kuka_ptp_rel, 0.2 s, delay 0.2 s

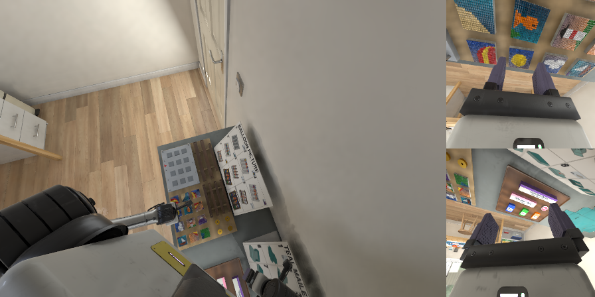R joints -48 -5 0 142 0 -106 1, 74 -210 1077, -20 7 -98, -7 -100 -6, 94. L joints -37 29 -30 104 2 -59 2, 60 234 876, 0 0 -100, -63 -78 0, 51. Torso joints 671. Base. Camera 206 31 1794, 30 20 -93, 56 -83 0

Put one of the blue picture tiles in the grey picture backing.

; hold
